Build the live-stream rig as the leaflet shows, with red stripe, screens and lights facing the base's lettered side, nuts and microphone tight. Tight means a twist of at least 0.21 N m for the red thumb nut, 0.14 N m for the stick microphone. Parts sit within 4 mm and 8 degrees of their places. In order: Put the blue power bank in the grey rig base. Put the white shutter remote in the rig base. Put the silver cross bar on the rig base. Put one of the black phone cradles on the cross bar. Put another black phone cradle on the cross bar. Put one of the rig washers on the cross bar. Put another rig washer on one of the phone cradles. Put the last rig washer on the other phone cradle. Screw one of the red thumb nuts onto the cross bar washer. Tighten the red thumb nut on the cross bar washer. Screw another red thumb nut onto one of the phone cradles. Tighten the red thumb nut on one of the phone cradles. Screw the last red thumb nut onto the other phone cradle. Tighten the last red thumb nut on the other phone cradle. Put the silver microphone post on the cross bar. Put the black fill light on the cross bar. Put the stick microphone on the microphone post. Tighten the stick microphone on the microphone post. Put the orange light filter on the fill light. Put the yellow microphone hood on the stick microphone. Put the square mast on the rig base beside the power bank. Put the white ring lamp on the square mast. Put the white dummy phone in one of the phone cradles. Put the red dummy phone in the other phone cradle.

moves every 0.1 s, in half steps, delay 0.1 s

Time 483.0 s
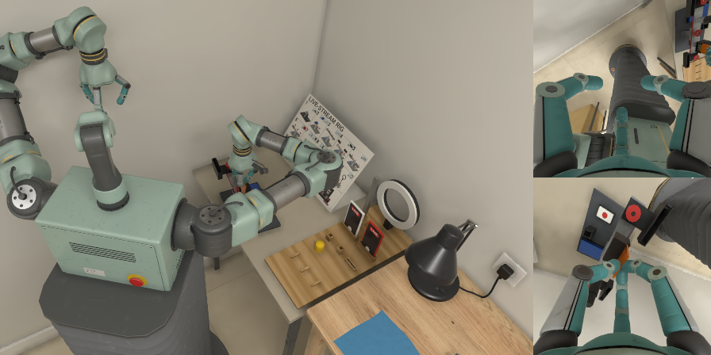C547 R493766498501600503408502462001t500489647i507503645m494503646e550705454 L397688492500600499583500556059t500538639i532481639m468481639e333657484

R496500504
hold
hold
Rt499511495m506492496
hold
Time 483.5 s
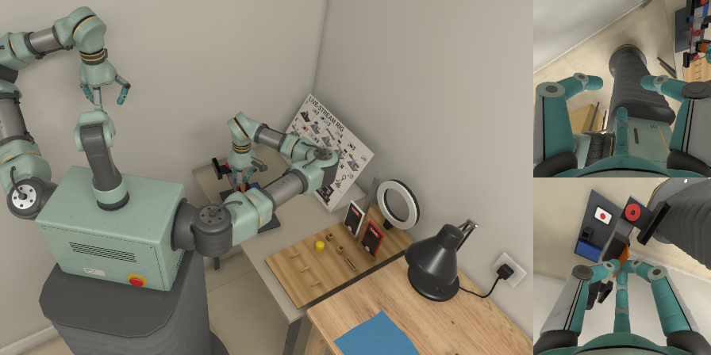C547 R493767499502600499408501462001t500489647i507503645m494503646e548705456 L397688492500600499583500556059t500538639i532481639m468481639e333657484

hold
R498512498
R498526496
R500534496
R500530496
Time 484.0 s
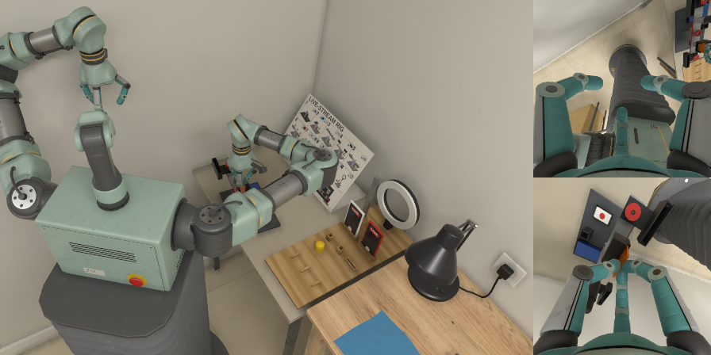C547 R493770499502600499408501462001t500489647i507503645m494503646e548706456 L397688492500600499583500556059t500538639i532481639m468481639e333657484

R500520498t500510495i491495494m510495493
Rt500507496i493496496m507496495
Rt500502499i498499499m502498499
Rt500499500i501500500m499500500
Rt500498500i502500500m498500500
